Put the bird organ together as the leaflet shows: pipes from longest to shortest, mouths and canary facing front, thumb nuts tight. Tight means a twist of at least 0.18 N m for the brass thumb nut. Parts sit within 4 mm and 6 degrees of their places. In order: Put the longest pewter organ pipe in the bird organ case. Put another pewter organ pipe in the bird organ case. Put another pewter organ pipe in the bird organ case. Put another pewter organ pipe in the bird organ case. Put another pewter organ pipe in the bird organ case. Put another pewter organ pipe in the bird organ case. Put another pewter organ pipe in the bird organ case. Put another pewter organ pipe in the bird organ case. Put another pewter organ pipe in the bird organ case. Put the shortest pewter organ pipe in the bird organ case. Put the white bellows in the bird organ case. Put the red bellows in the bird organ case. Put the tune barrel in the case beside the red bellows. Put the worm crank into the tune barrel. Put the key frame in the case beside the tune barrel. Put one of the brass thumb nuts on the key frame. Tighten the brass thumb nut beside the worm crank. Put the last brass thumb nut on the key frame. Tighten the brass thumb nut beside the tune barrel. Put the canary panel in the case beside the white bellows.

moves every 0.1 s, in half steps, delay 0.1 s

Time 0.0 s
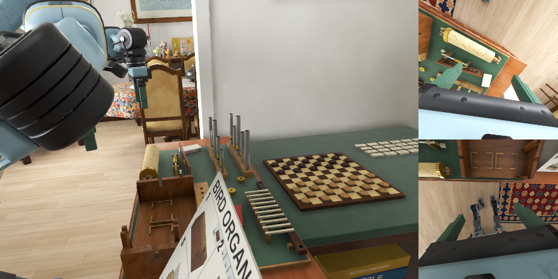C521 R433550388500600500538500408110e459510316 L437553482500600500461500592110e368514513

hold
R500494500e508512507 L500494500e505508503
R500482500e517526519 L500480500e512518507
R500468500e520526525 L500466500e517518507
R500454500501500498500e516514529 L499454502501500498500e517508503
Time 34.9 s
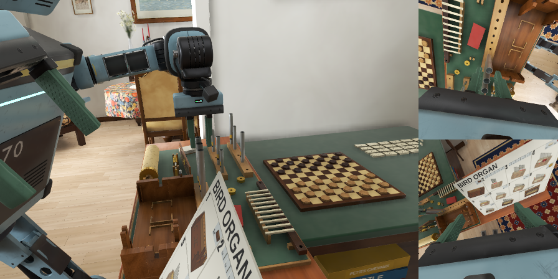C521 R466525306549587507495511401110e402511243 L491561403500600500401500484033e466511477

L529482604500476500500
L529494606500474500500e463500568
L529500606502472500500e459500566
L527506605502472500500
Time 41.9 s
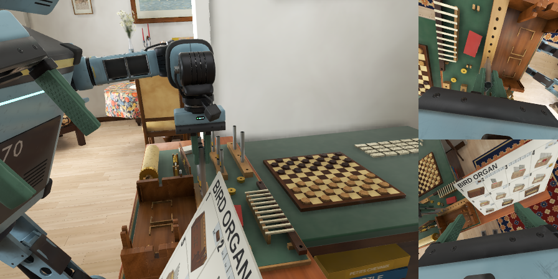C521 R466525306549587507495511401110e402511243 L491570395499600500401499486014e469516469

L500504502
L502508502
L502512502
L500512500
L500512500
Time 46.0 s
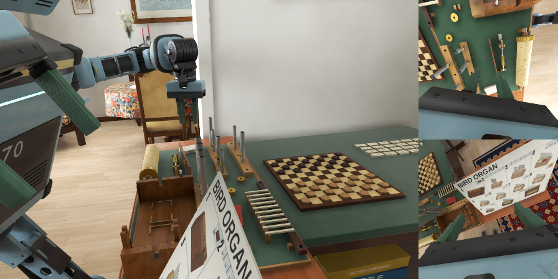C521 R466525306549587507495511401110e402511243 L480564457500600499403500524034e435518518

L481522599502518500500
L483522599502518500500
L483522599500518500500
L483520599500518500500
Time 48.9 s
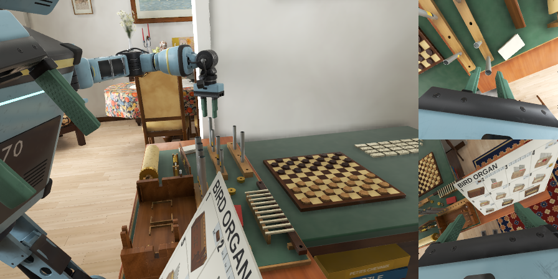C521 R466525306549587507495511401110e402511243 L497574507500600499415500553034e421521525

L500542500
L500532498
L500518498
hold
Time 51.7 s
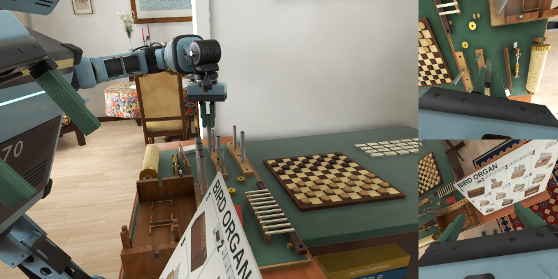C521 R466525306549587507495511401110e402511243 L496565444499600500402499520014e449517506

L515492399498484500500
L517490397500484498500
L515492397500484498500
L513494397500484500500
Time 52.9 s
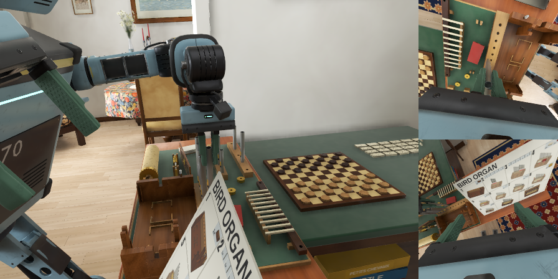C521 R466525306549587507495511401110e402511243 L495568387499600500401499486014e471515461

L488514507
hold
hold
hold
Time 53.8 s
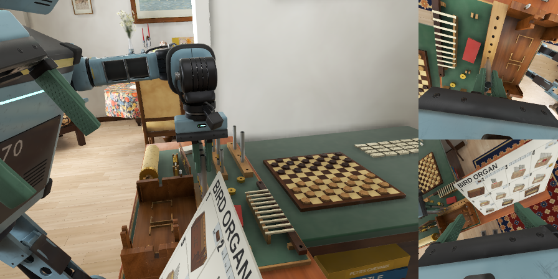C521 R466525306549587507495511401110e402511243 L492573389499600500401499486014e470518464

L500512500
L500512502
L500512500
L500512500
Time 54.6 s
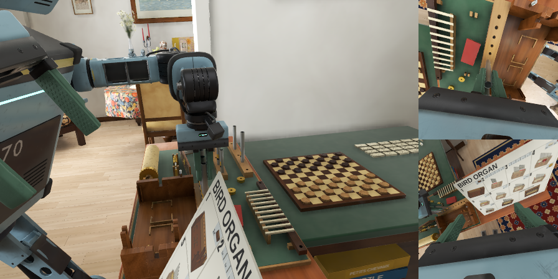C521 R466525306549587507495511401110e402511243 L492578389499600500401499486014e471521464

hold
hold
L500502500502500500513
hold
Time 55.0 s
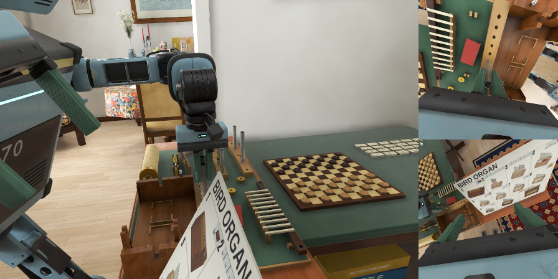C521 R466525306549587507495511401110e402511243 L492579389499600500401499486014e470521464

hold
hold
L500490500
L500472500498500500500
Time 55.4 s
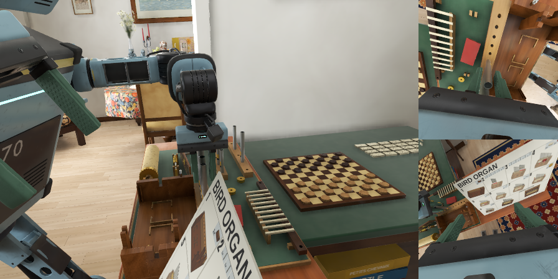C521 R466525306549587507495511401110e402511243 L492579389499600500401499486027e471521464

L500452500
L502438502
L511434519500500500507
L528444549
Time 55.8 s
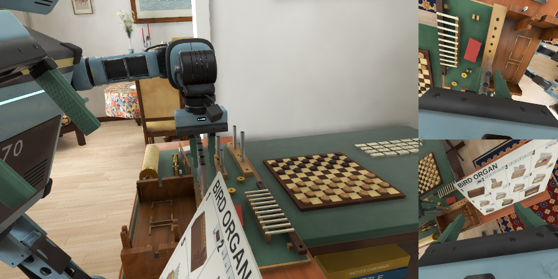C521 R466525306549587507495511401110e402511243 L493568390500600499401499486027e470516464

L542460574500502500500
L548478588
L548496592500502500500
L544512592
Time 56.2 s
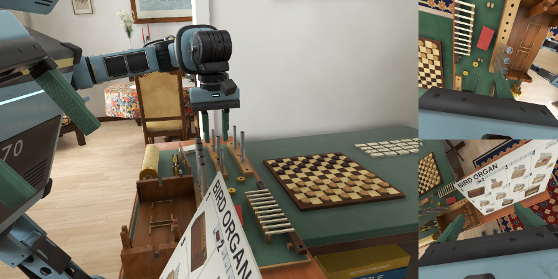C521 R466525307549587507495511401110e402511243 L502560406500600499401499487034e467513474

L539524594
L537530596502502500500e475508553
L533530596
L533524596500502500500
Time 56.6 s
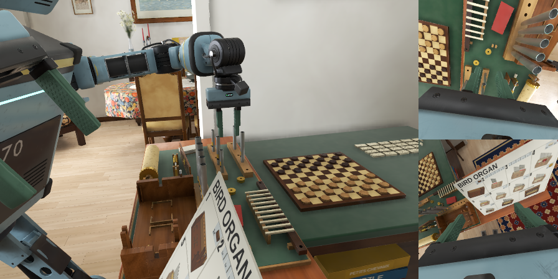C521 R466525306549587507495511401110e402511243 L511565427499600499401499488034e463515486

L533524596
L533520598500502498500
L533520598
L531520596
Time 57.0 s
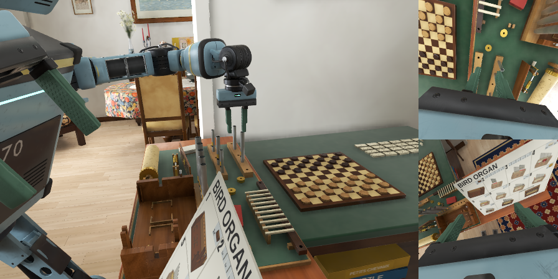C521 R466525306549587507495511401110e402511243 L517570445500600499401500490034e457518495

L528518585
L521514561502502500500
L512510537
L505506514
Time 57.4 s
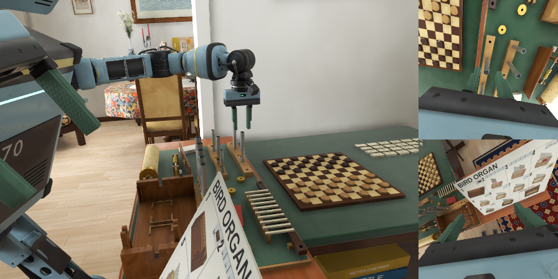C521 R466525307549587507495511401110e402511243 L523574463500600499400500490034e454520499

hold
hold
hold
hold
L500512498
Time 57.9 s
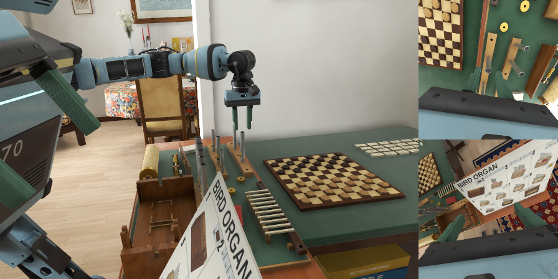C521 R466525306549587507495511401110e402511243 L524574465500600499400500491034e454521500

L500528498
L500542500
L500546500
L500540498
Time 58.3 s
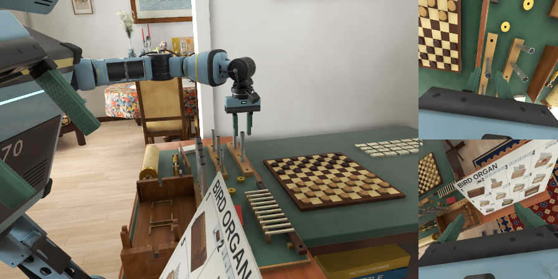C521 R466525306549587507495511401110e402511243 L524581465500600499400500491034e454523500

L498532498
L500518500
hold
L500500500
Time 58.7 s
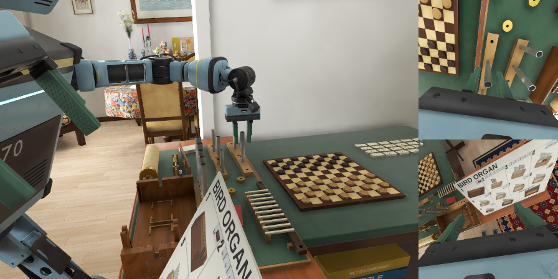C521 R466525306549587507495511401110e402511243 L524587465500600500400500491034e455526499

L498500500500500500466
L500500500
hold
hold
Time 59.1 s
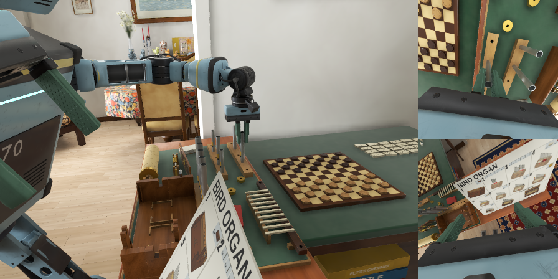C521 R466525306549587507495511401110e402511243 L524587465500600500400500491014e454526499

L500498500
L500484500
L500468500
L500456500
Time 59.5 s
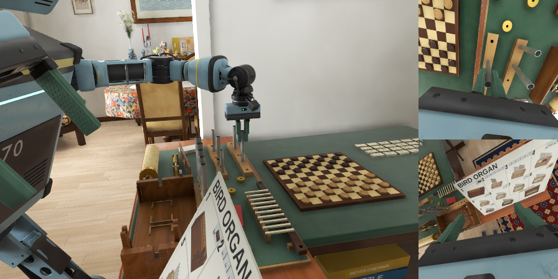C521 R466525306549587507495511401110e402511243 L524585465500600500400500491013e454525499

L498450494e498472502
L491448470
L485450441500498500500
L478462417
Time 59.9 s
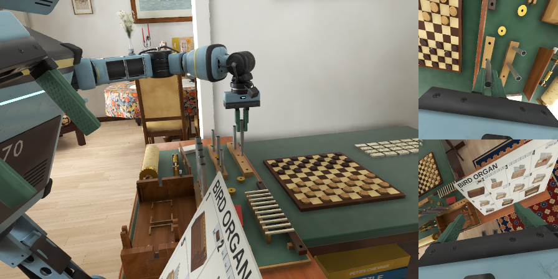C521 R466525307549587507495511401110e402511243 L523574460500600499400500491013e455520499

L477474405
L475482401500498502500
L475488399
L477492399500498500500
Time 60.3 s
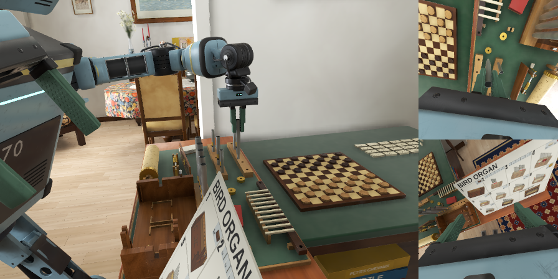C521 R466525306549587507495511401110e402511243 L518568442500600500401500489013e459518493

L477492399e524488451
L477492399
L477492399500498500500
L475492399
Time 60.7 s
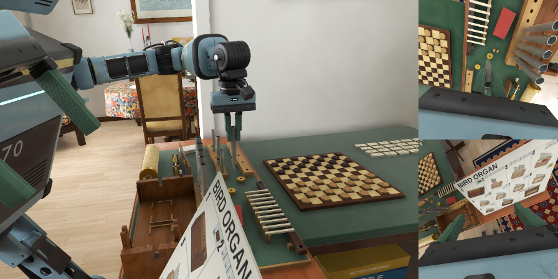C521 R466525306549587507495511401110e402511243 L512566417500600500401500488013e465516481

L475492399498498500500
L473496399
L467500400500498500500
L463506404
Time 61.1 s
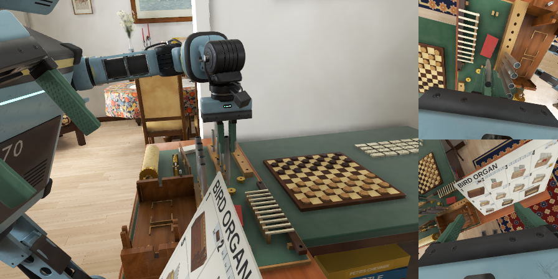C521 R466525306549587507495511401110e402511243 L506565395500600500401500487013e470515466

L458512414
L460524452
L464534492e500510508
L471534513
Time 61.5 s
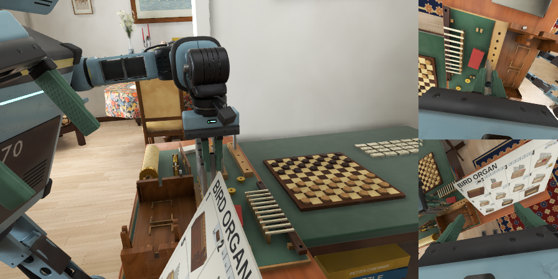C521 R466525306549587507495511401110e402511243 L497569381500600501401500486013e472516454

L479528513
L488516507
hold
hold
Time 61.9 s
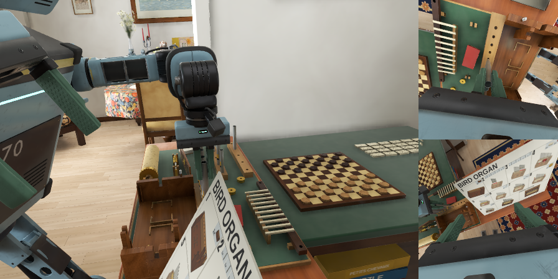C521 R466525306549587507495511401110e402511243 L493574383500600500401500486013e471519458

hold
L500500500
L500504500
L500510500
L500512500
L500512500500498500500
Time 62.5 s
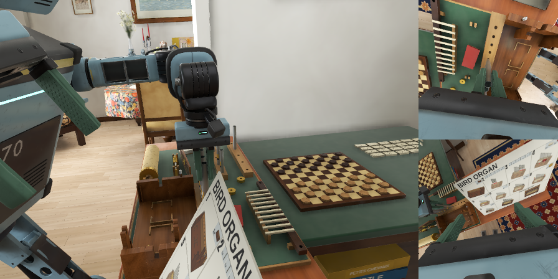C521 R466525306549587507495511401110e402511243 L493575383500600500401500486013e471519458

L500512500
L500512500
L500510500
L500510500
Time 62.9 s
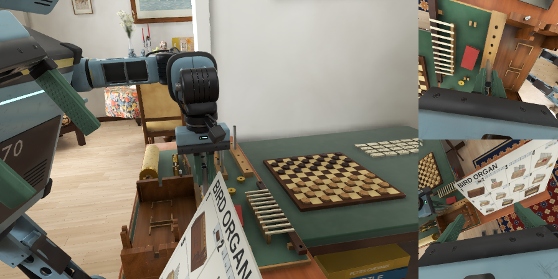C521 R466525306549587507495511401110e402511243 L493577383500600500401500485013e471520458

L500512500
L500512500
L500508500
hold
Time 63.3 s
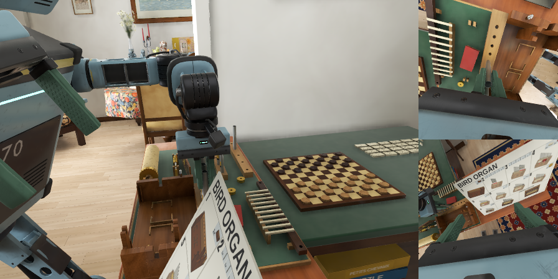C521 R466525306549587507495511401110e402511243 L493580383500600500401500485013e471522458

L500502500
hold
hold
L500502500500500500513
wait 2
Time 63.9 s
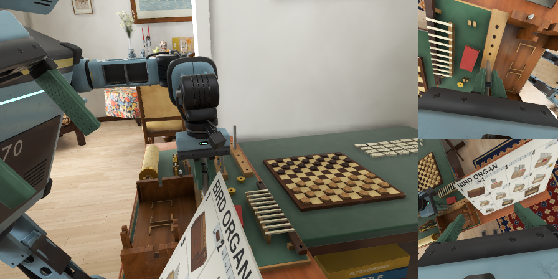C521 R466525306549587507495511401110e402511243 L493581383500600500401500485022e471522458

hold
L500490500
L500474500
L502454502
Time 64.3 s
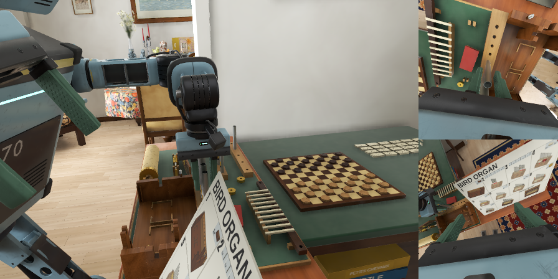C521 R466525306549587507495511401110e402511243 L493580383500600500401500485026e471522458

L502438502
L509434518500494500508
L526444549500484500500
L536458578500478500500
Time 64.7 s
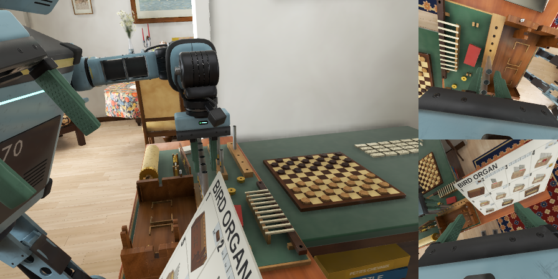C521 R466525306549587507495511401110e402511243 L494568385500600500401500484030e471516459

L540470590500474500500
L533484596500472500500
L523498599500472500500
L511512601500472500500e470502579
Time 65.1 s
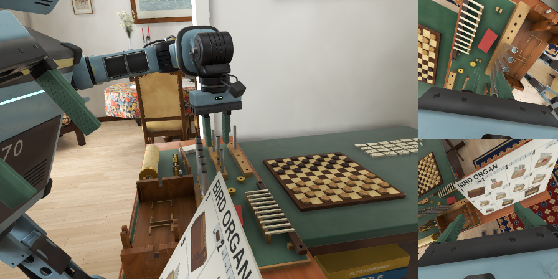C521 R466525306549587507495511401110e402511243 L502561403500600500406500465034e468513473

L501522602500472500500
L497526600500474500500
L495528600500474500500
L497530600500474500500
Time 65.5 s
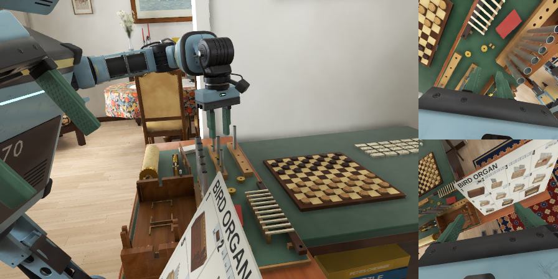C521 R466525306549587507495511401110e402511243 L503565425500600500415500447034e460515490

L499530600500474500500
L499530598502474500500
L499530598502474502500e454506550
L500528586500476502500
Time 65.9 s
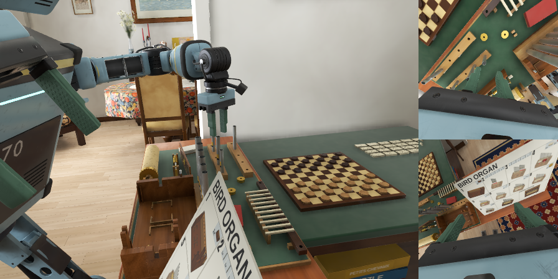C521 R466525306549587507495511401110e402511243 L503571447500600500428500431034e450519505

L501520562500482500500
L500516536500490500500
L501506514
hold
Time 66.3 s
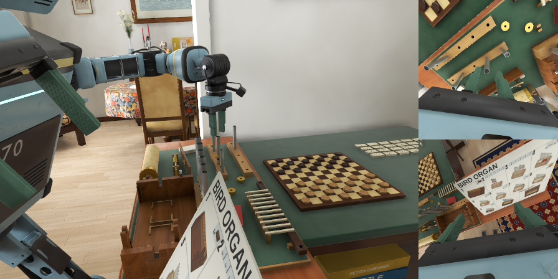C521 R466525307549587507495511401110e402511243 L503576462500600499438499422034e443520511

hold
L500514500
L500528500
L500540500
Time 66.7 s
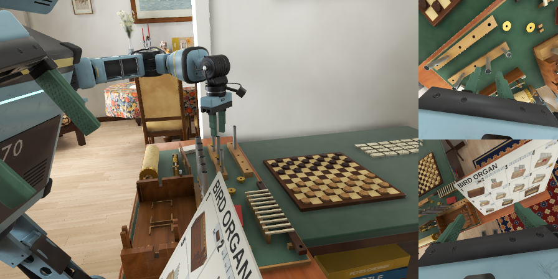C521 R465525306549587507495511401110e402511243 L503577462500600499438499421034e443521511

L500544500
L500542500
L500534500
L500520500
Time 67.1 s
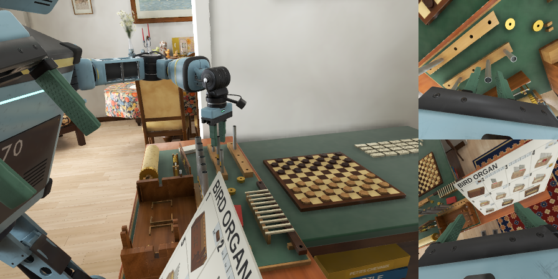C521 R466525306549587507495511401110e402511243 L503586462500600499438499421034e443524511

hold
hold
L498500500500500500466
hold
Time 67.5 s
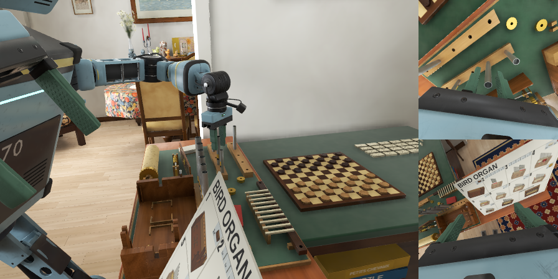C521 R466525306549587507495511401110e402511243 L503589462500600499438499421034e443525511

L500500500
hold
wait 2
L500498500
L500484500
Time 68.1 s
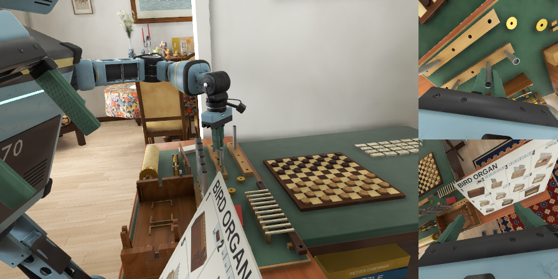C521 R466525306549587507495511401110e402511243 L503589462500600499438499421013e443525511

L500468500
L500454500
L506446494500502500500
L525446473500510500500
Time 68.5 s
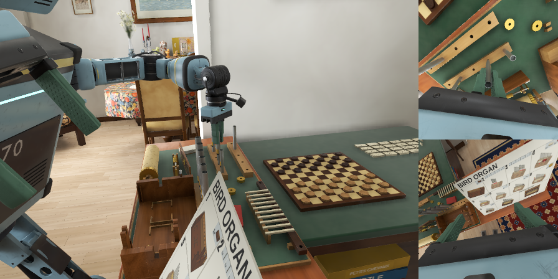C521 R466525306549587507495511401110e402511243 L503583462500600499438499421013e443523511

L547450448500518500500e550476452
L548458424500522500500e559478439
L536466410500524500500e555484435
L513478401500526500500e549488434
